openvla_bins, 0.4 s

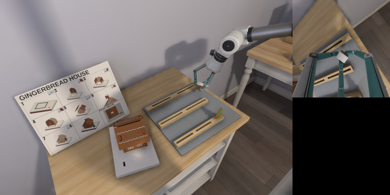R 290 -65 935, -22 56 80, 82 55 -16, 21, tips 0 -16 198, 17 10 199, -13 7 199. Base. Camera 691, -9 -72 -68

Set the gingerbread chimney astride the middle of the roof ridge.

78 134 83 143 139 157 9 128 128 128 128 128 128 128 128 128 128 128 128
